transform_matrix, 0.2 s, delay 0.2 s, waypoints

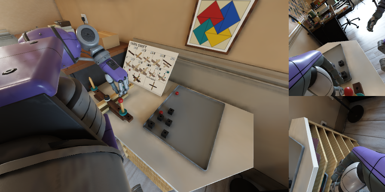R 171 -53 12, 23 96 -15, 70 -27 -66, 4, tips 15 37 125, 21 56 125, 4 56 125, -12 57 122. L 204 422 212, 0 0 -100, -58 81 0, 6, tips 15 -36 124, 24 -57 126, 7 -58 125, -10 -40 66. Base. Head 63 44. Camera 150 73 512, 33 64 -70, 89 -46 0
right matrix: 0.678 0.696 0.234 0.171 -0.053 -0.272 0.961 -0.053 0.733 -0.664 -0.148 0.012; gripper: 0.004; thumb: 0.015 0.037 0.125; index: 0.021 0.056 0.125; middle: 0.004 0.056 0.125; ring: -0.012 0.057 0.122
left matrix: -0.815 -0.580 -0.001 0.204 -0.580 0.815 -0.001 0.422 0.001 0.000 -1.000 0.212; gripper: 0.006; thumb: 0.015 -0.036 0.124; index: 0.024 -0.057 0.126; middle: 0.007 -0.058 0.125; ring: -0.010 -0.040 0.066
base: 0.000 0.000 0.000
head: 1.097 0.769

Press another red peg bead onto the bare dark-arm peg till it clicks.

right matrix: 0.679 0.699 0.226 0.171 -0.047 -0.265 0.963 -0.053 0.733 -0.664 -0.147 0.012; thumb: 0.016 0.038 0.124; middle: 0.004 0.057 0.125
left matrix: -0.810 -0.587 0.003 0.226 -0.587 0.810 -0.003 0.415 -0.001 -0.004 -1.000 0.208; gripper: 0.023; thumb: 0.015 -0.026 0.124; index: 0.024 -0.068 0.126; middle: 0.007 -0.068 0.125; ring: -0.010 -0.040 0.067
